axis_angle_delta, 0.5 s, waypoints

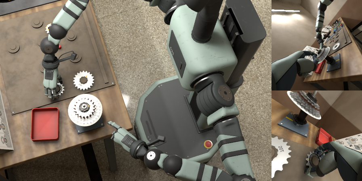R 581 -95 872, -10 9 -99, 50 86 2, 55, tips 13 5 105, 18 71 105, 3 73 105, -11 69 102. L 415 190 980, 27 -39 -88, -50 72 -48, 0, tips 27 -65 79, 24 -92 102, 4 -34 54, -8 -32 49. Base. Camera 500 597 2453, -13 -35 -93, -95 31 1

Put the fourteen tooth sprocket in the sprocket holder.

right position: 0.0 0.1 -0.3; gripper: 6.5; thumb: 0.0 -0.7 0.0; index: 0.0 0.7 0.0; middle: 0.0 0.7 0.0; ring: 0.0 0.7 0.0
left position: 0.0 0.0 0.0; thumb: 0.1 -0.1 0.0; index: 0.0 0.0 0.0; middle: 0.0 0.0 0.0; ring: 0.0 0.0 0.1
base: 0.0 0.0 0.0
